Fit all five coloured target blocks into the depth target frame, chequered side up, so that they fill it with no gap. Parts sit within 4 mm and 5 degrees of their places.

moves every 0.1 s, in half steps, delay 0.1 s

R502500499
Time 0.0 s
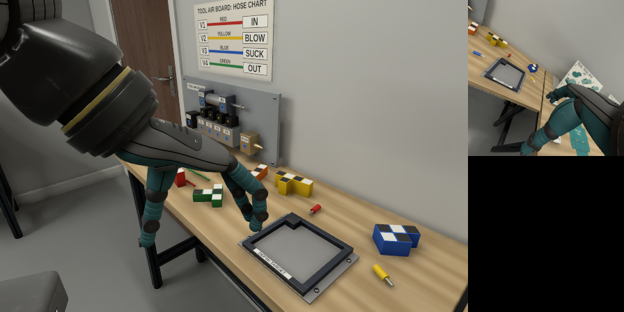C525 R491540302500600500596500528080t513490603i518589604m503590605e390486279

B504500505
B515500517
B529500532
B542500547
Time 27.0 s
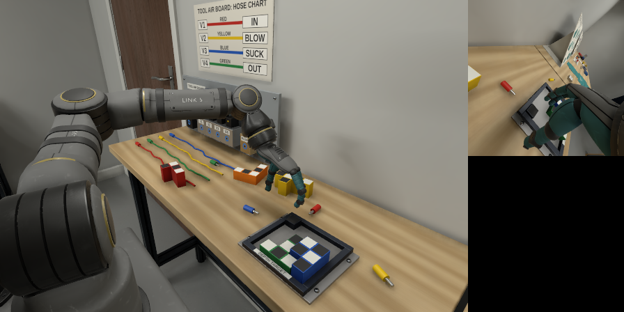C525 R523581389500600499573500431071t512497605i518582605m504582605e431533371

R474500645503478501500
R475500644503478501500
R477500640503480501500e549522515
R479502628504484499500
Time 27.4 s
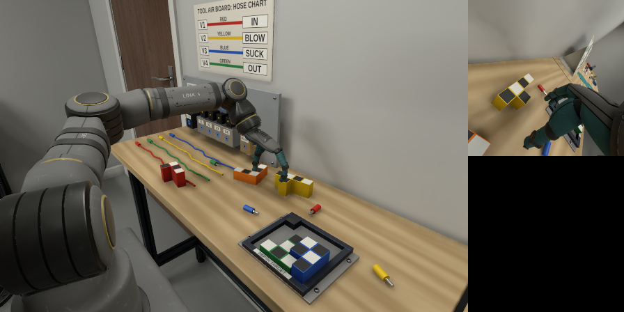C525 R518581412500600499580500440071t512497605i518582605m504582605e437536373

R481506610504486499500
R486518582503488501500
R493528556
R499530530503496501500
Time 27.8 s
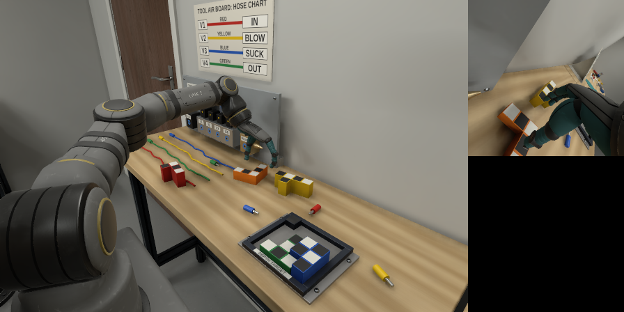C525 R515584428500600500584500446071t512497605i518582605m504582605e447540375

R501524512
R501514502
hold
hold
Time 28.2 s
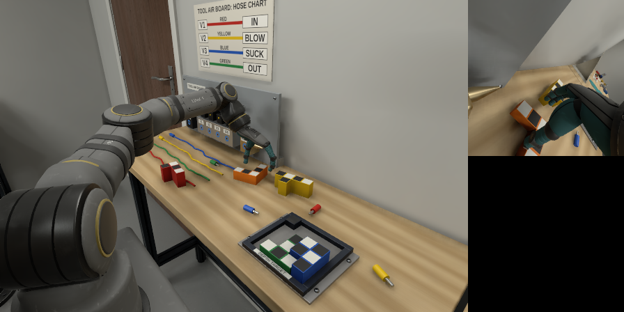C525 R515587430500600501585500447071t512497605i518582605m504582605e448541376

hold
R502506499i500498500m500498500
R502514499498500501500t501506500i500492500m500492500
R502522499t501510500i500488500m500488500
R502524499i500489500m500489500
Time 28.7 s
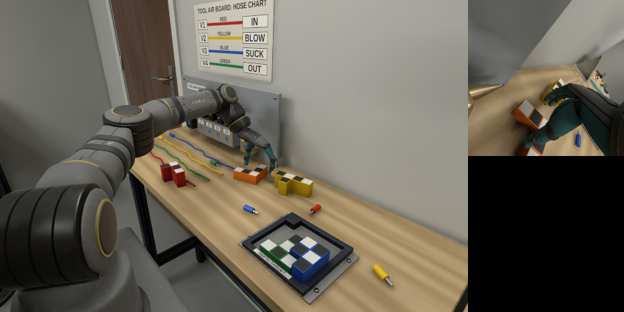C525 R515590430500600500585500447060t513502605i518575606m504575605e448542376

R502520499t500508499i500496500m500495500
R502514499t500499500i500498500
R502508499t500511499i499491499m500495499
Rt500502500i500498500m500499500
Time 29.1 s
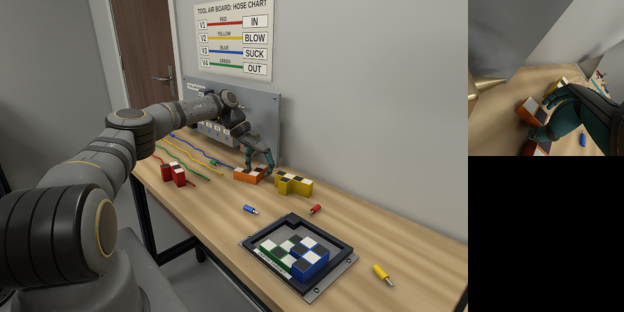C525 R515593430499600500585500447047t513508605i518568605m504569605e448543376

Rt500509499i500495499m500496499
Rt500498500i500504500m500501500
hold
Rt500505500i500493500m500494500
Rt500517500i501492501m499491501
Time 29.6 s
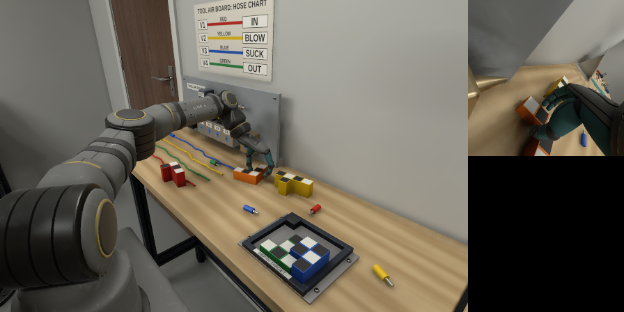C525 R515593430500600500585500447042t513512605i518567605m504567605e448543376

Ri501492501m500491501
Ri500491500m500490500
Rt500508499i499490499m500491499
Rt500512498i499489499m500489499
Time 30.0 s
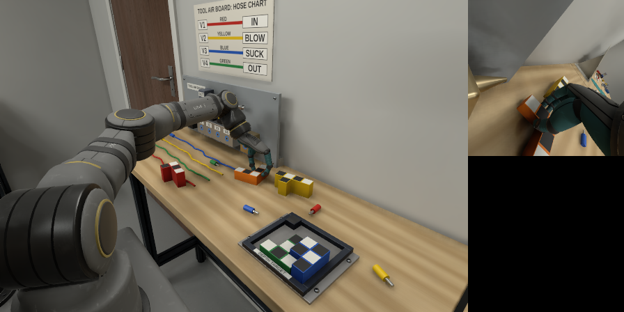C525 R515593430500600500585500447021t513524606i518557606m503557606e448543376

Rt500519495i499489498m500489498
Rt500522494i499488498m501488497
Rt499523493
Rt499524493
Rt499525492
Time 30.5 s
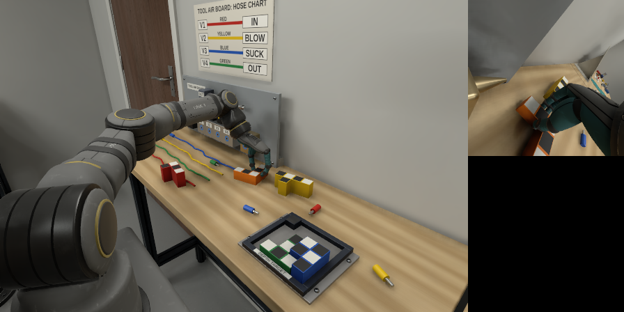C525 R515593430500600500585500447019t512524606i517556607m504556608e448543376

hold
hold
R502488499
R502472499500498500500
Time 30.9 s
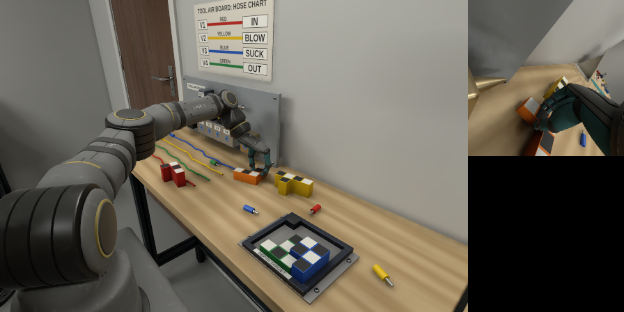C525 R515593430500600500585500447019t511524606i517556607m504556608e448543376

R502442499500496500500
R501420494500490500500
R506420477500470500500e446456489
R510438454500446500500e408448479
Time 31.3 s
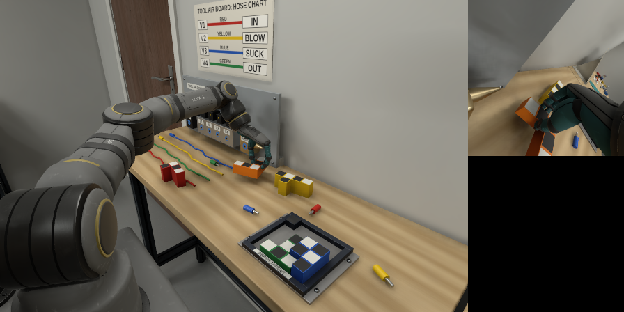C525 R515582429500600500587500450019t509524606i517556607m504557608e445537375

R512462436500426500500e392440467
R515480424500418500500
R516492421499414498500
R516498421499414498500
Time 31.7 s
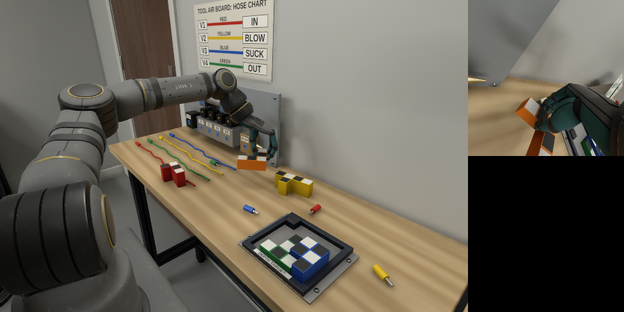C525 R517576419499600501600501492019t509524606i517556607m504557608e429524368

R515502424498414497500
R517502425496414498500
R516504428497414499500
R516502428497412499500
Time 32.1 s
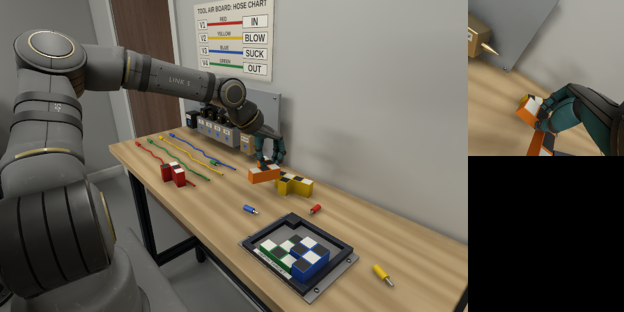C525 R520576406500600499590500543019t509524606i517556607m504557608e437500352

R515498431500412500500e627408371
R514492432502412499500e605444391
R515490434502412499500
R515492434502412499500
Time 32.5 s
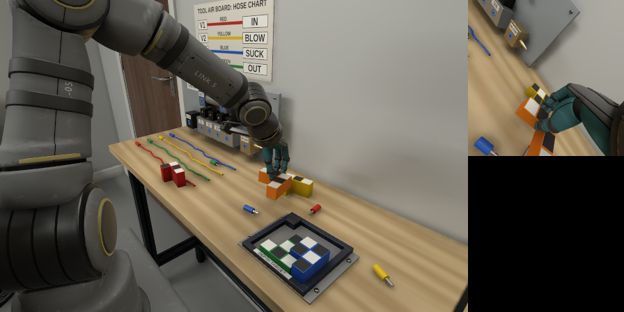C525 R522577393500600499556501583019t509524606i517556607m504557608e456487333

R517496433502412499500
R517498430502412499500
R518500427500412500500
R518500424500412500500
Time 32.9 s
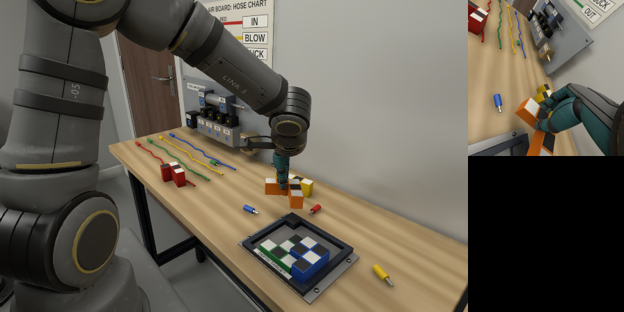C525 R525576380503600500499500600019t509524606i517556607m504557608e464488332

R517504423499414503500
R515510424499418503500e560538531
R513522438499430503500
R510534454498446501500
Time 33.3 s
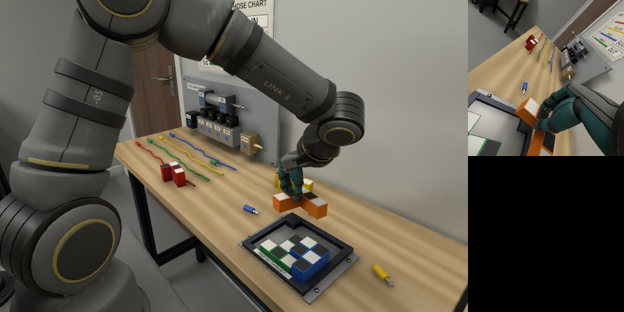C525 R528577368502600502456499590019t509524606i517556607m504557608e474494337

R505536475498466501500
R502530489
R502518496
hold
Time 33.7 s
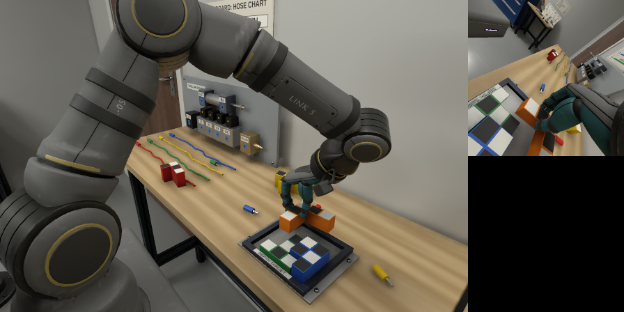C525 R529583364501600502439499579019t509524606i517556607m504557608e479498339

hold
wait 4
R500500500501502502500
R499500498504510502500
R497502499507516503500
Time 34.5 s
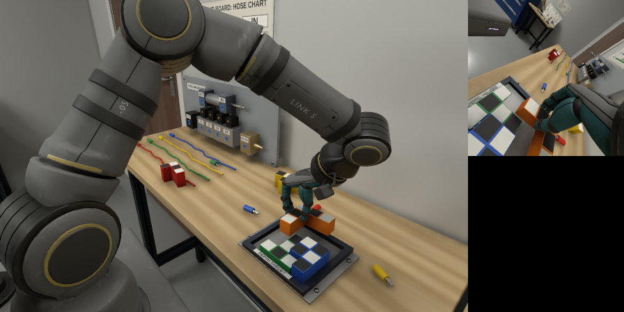C525 R529583364501600502439499580019t509524606i517556607m504557608e479498339

R499506498
R499510498
R502512499
R502512499
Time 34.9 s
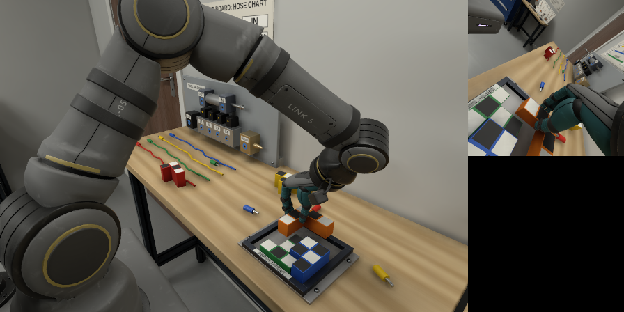C525 R528585364500600505445496583019t509524606i517556607m504557608e479498339

R503512498
R502512499
R502514499
R500514500
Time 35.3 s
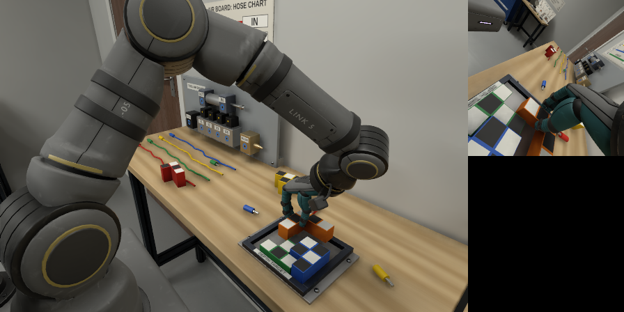C525 R528587364500600505445496583019t509524606i517556607m504557608e480499339

R502514499
R500512500
R501510502
R501510502
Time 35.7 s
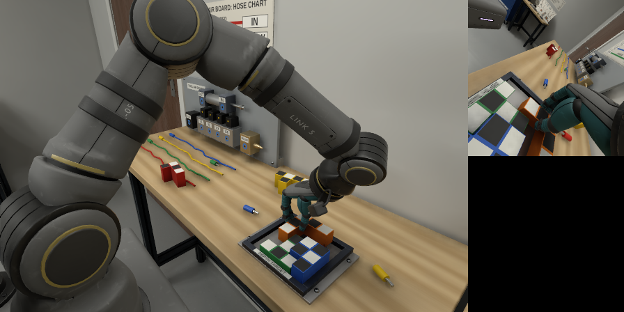C525 R528590364500600505445496583019t509524606i517556607m504557608e481500340

R503510501
R503508501
hold
hold
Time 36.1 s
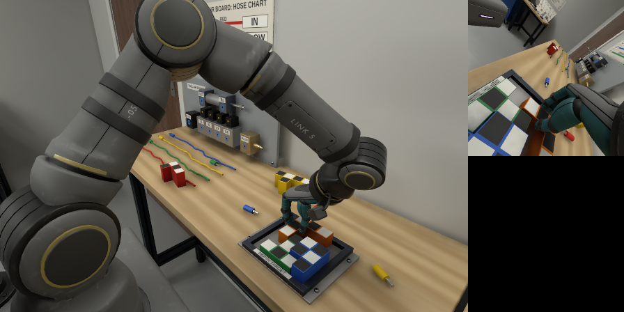C525 R529591364500600505445496583019t509524606i517556607m504557608e482500340

Rt503505499i500492498m500490497
R500500500t501502500i500497500m500497499
R502498499t499500500i500501500m500501500
R502498499t499501500i500502500m500502500
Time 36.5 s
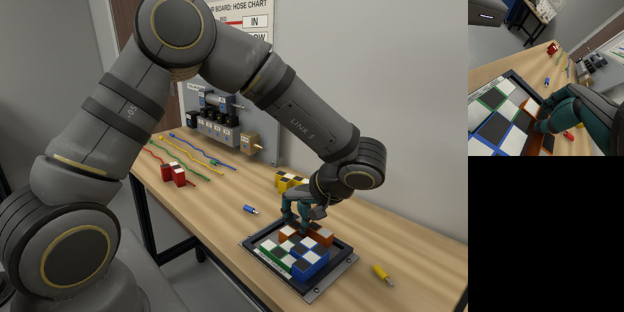C525 R529591364500600505445496583022t509521606i518556607m504558608e482500340

R502496499t500500499i500503500m500503500
Rt500499499i500503499m500503499
R500494500t501495499i499504499m500504499
R500492500t502493499i500506499m500506498
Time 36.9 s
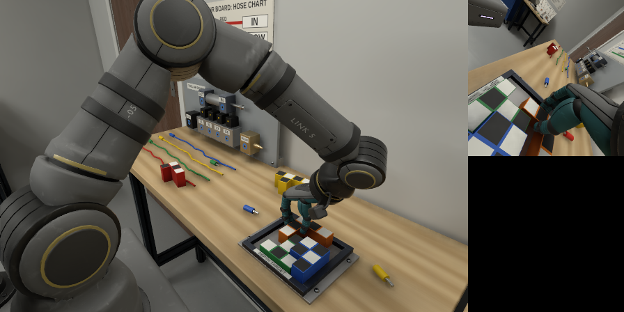C525 R529590364500600505445496583028t509519605i517560606m504561607e482500340

R500482500t503490499i500509499m500509498
R501470502500504500500t503487499i500512499m500513498
R503452515500520500500t502485499i500515499m500515499e472478490
R505440535498540501500t501485500i500514500m500514500e456468489
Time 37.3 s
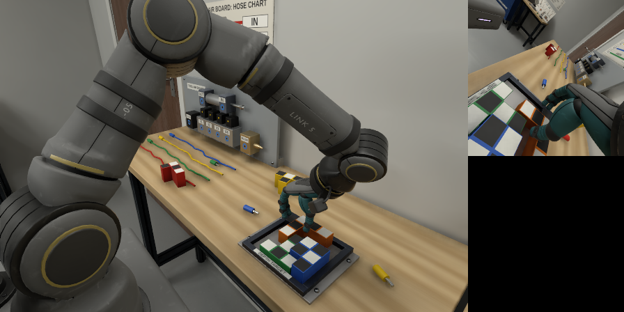C525 R529586365501600505448496585052t512507604i517572606m503574605e479498339

R508448568498562501500i500509500m500508500
R511466597498576501500t500495500
R514486612498584501500
R515494616498586501500
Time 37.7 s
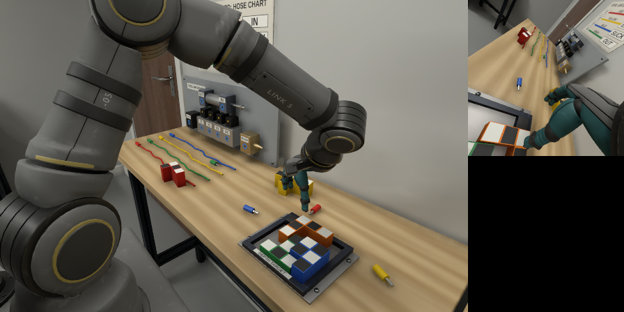C525 R531579380501600502487498599071t512498605i517581606m503582606e471493338

R514498615498588501500
R514500615498586501500e456512542
R513502607500580500500e458524556
R513506600500570500500
